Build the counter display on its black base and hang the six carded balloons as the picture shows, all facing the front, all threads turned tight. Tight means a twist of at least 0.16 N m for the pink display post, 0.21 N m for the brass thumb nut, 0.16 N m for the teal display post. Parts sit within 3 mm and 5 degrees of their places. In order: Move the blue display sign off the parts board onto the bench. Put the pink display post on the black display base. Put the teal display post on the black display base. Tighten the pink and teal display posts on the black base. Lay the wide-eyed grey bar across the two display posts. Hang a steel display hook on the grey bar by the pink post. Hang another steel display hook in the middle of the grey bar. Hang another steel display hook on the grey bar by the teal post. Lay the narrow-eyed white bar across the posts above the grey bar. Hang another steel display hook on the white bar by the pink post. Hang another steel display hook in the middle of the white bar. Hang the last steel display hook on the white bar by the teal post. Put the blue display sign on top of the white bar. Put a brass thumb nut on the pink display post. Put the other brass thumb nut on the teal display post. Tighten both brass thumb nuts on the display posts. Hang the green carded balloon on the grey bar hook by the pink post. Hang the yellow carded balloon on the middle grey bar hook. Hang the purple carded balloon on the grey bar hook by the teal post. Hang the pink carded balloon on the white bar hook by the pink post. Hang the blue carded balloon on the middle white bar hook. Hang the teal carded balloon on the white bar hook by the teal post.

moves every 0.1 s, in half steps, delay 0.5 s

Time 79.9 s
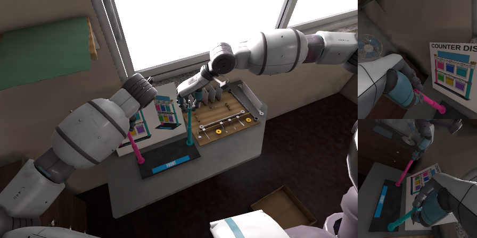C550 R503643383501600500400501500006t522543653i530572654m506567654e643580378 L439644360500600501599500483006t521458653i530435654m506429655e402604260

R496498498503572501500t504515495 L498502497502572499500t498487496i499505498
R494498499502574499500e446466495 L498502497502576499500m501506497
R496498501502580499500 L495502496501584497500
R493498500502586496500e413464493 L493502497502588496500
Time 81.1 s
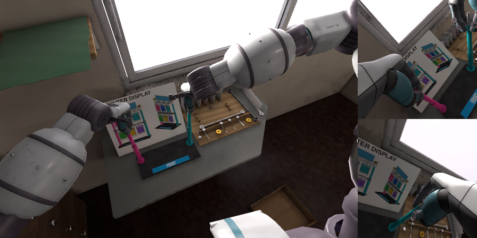C550 R503644383500600499497501600004t520545653i530572654m506567653e615558373 L440644358499600499485499401001t524455652i529437653m506430654e401599225

Ri500500499 Lt500501500i500499500m500499500
R501500497499494498500t500499500i500501500 L496500501500494500500t499501500
R499500498499468498500t500499500m500501500e527488501 L495500503500468500500t499501500i500499500m500499500
R499500498500440500500t500497500i500502500m500503500 L495502503500440500500t499503500i500497500m500497499
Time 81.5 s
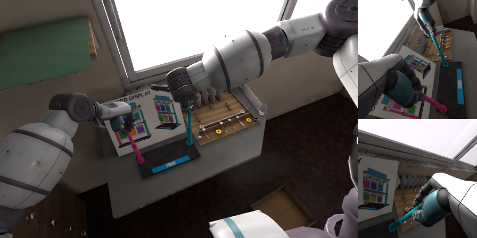C550 R502644383500600500544500590005t520545653i530572655m505567654e601558371 L439644358500600500441500419002t524455652i530436653m505429654e400600229

R501500497500424500500t501495500i500504500m500508500e576492509 L499502503500424500500t499506500i499491500m500494499
R502500496498420501500t501496500i499504499m500511500 L499502503500420500500t499505500i500487501m500494499
R500500500498420501500m501511500e589506510 L498502504500418500500t498503501i500485502
R501502502499418503500i499500500m500503500 L498502504500418500500i500493502m500499501
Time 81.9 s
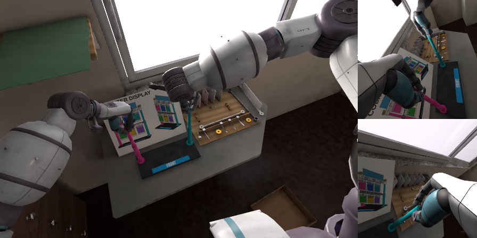C550 R502644383501600500537500593008t520543653i530575655m506568654e602558371 L439644358500600500447500415005t524457652i530435653m505427655e400600228

R503500501499416503500m500499501e593524509 L499500503499416503500i500499501m500501501
R506500501498414504500i500501501m500501501 L504500502499414503500t500499500i500499500m500499501
R506498501497416502500t500503500i500499500m500499500e579514500 L504498502499416503500t500495500i500503500m500502500e495508568
R504500502497420502500i500495500m500496500e564512498 L502500503499420503500t500495500i500505500m500505500
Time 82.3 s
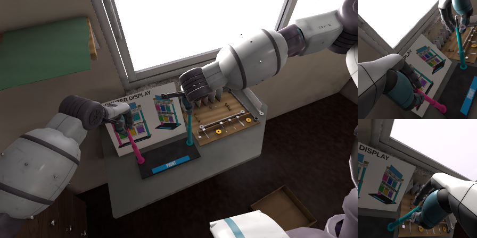C550 R502643382502600500490500600019t521539653i530579654m506577654e613557373 L439644358500600499492499400018t523462652i529425653m505422654e401599225

R501496502498426504500 L499498503498424504500t500495500
R501502502497430502500t500503500i500495500m500495500e541536506 L498502501497428502500t500501500i500506500m500505500
R503502505497432502500i500495500m500495500 L499500503497432502500i500506500m500505500
R502500503497434502500t500503501i500495500m500495500 L499500503497436502500i500506500m500505500
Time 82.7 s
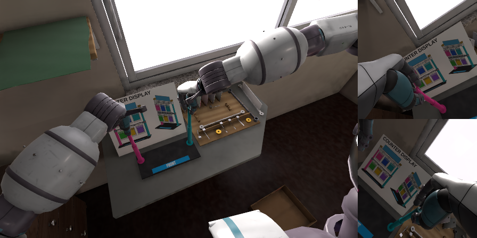C550 R503644382502600501431501572020t521539653i529579655m506580655e633562374 L439645359501600500555499417020t522461653i530420655m505421655e400601234

R502502503497438502500t500498500i500499500m500495500e515592519 L501502502494438502500i500506500m500506500
R502502503498458501500m500495500e508590516 L501500502496458501500i500506500m500506500e511504563
Rm500495500 Lt500494499i500503499m501502499
R500496500498518501500t500503499i500497499m500500499e504504499 L503500498498518501500t501488497i500506497m501503498
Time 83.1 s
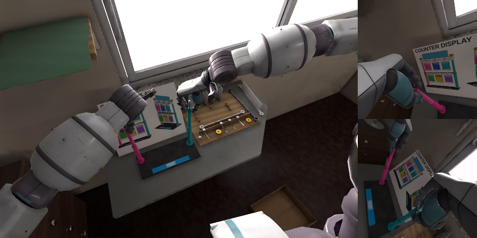C550 R503643382502600501404501529011t521542653i529573655m506574655e641567375 L439644359501600502589500455012t521460654i529428655m505428655e400603250

R499498498497546499500t501510498i500492498m500499499 L504502495498546501500t502482494i500508495m501505496
R498498497500562500500t502515496i500489496m500498498e492436488 L503502498497564499500t501486496i500507497
R499500498502568499500t502516496i500487496m500495498e481424486 L502502499499568498500
R497500499502570499500 L499500498501570497500t499488496i499507497m501507497
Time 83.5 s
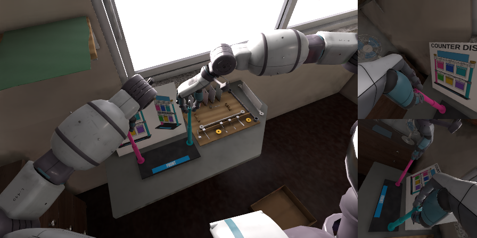C550 R503644383500600501400500499010t521541653i529573655m506568655e643581378 L438644360500600501599500483007t521460654i530434655m505432656e402604260

R496498501502572499500i499488496e464452493 L499502498502572499500
R497500499502574499500t503515495 L499502498502576499500t499487496
R494500499502580499500e435466496 L498502497501582497500
R496500501502584499500 L495502496502586496500
